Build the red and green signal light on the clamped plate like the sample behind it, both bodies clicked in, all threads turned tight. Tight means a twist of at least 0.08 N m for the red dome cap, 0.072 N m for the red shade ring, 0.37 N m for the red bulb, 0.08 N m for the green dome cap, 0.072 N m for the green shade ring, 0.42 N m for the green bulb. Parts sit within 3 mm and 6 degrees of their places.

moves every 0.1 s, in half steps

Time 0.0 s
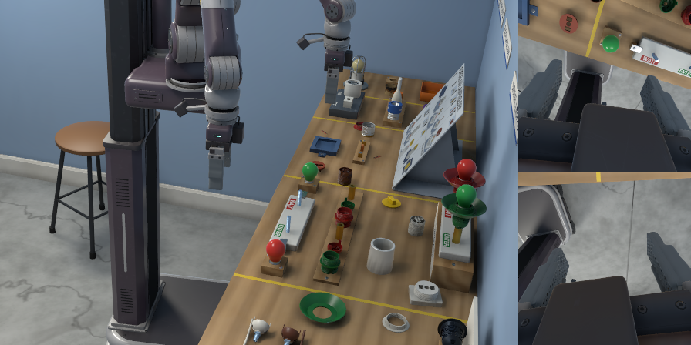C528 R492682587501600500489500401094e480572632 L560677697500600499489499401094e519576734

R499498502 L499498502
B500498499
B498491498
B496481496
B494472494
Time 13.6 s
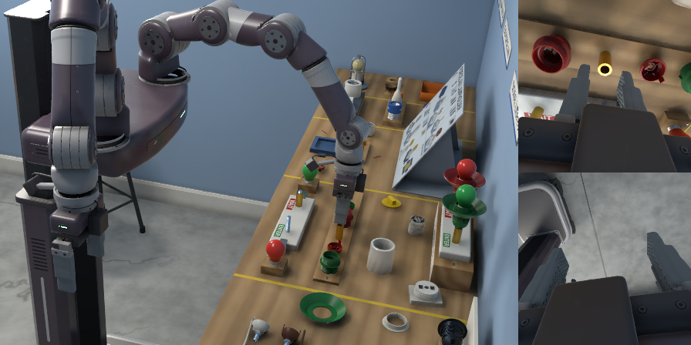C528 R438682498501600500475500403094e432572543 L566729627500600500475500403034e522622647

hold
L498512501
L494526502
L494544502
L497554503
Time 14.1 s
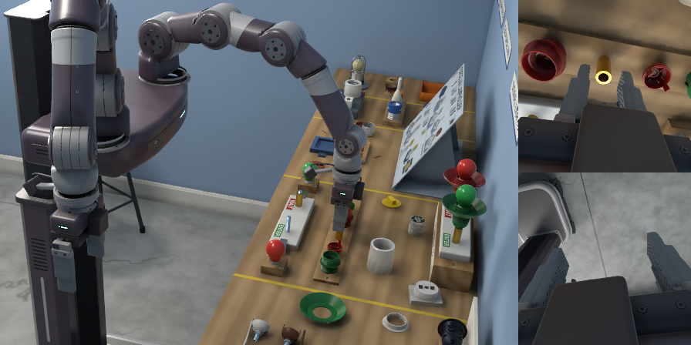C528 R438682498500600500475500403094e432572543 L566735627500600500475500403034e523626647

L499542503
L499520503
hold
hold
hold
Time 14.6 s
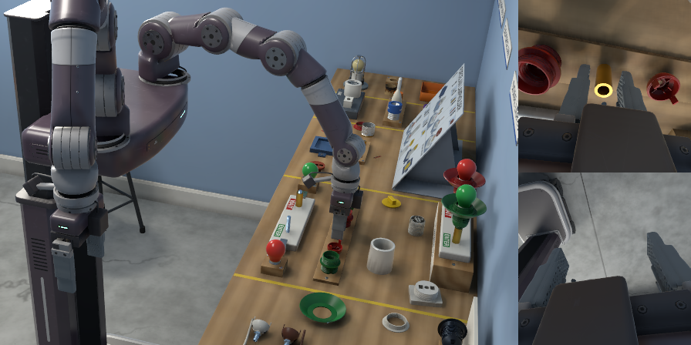C528 R438682498500600500475500403094e432572543 L566741627500600500475500403034e523631646

hold
L503500501
L504500500500500500479
hold
hold
hold
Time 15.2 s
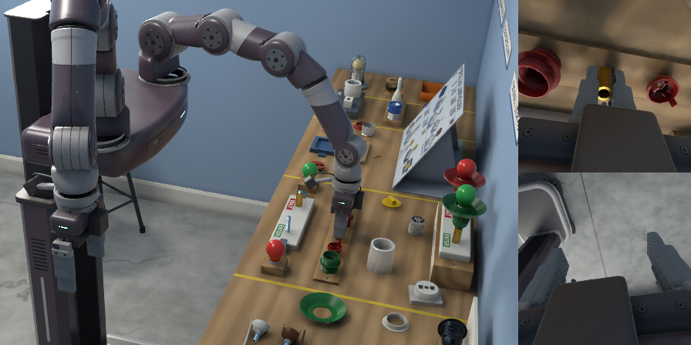C528 R438682498500600500475500403094e432572543 L566741627500600500475500403018e523632646

L499492503
L499472503500500500494
L496450501
L481434501500498500500
L460432503500496500500
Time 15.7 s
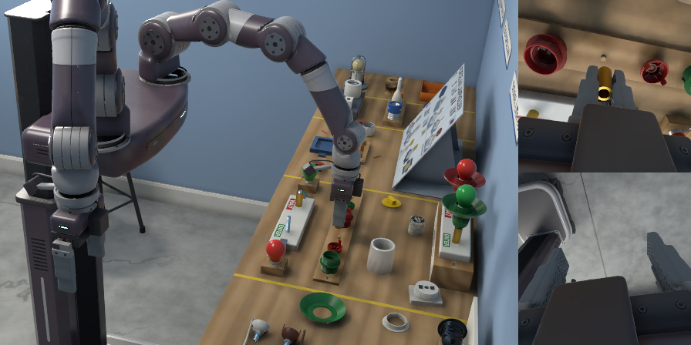C528 R438682498500600500475500403094e432572543 L564730627501600500476500403017e522623646

L438446505
L420464505
L413480504
L412488504
Re500502500 L410492505501502502500e474460482
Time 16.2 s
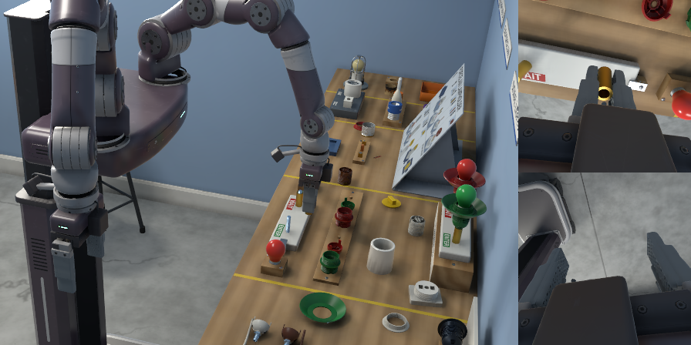C528 R438682498500600500475500403094e432572543 L544723627501600500477500403017e514606644

L414492505501504502500
L446494504
L479496502
hold
hold
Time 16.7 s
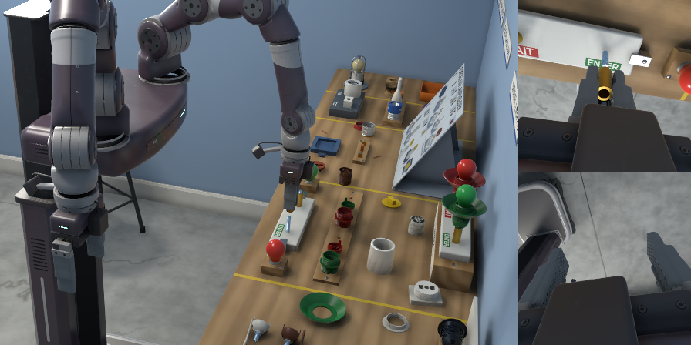C528 R438682498500600500475500403094e432573544 L534722627501600500475500403017e510601642

hold
hold
L496508501
L494516502498500501500
L496522501
L498522501
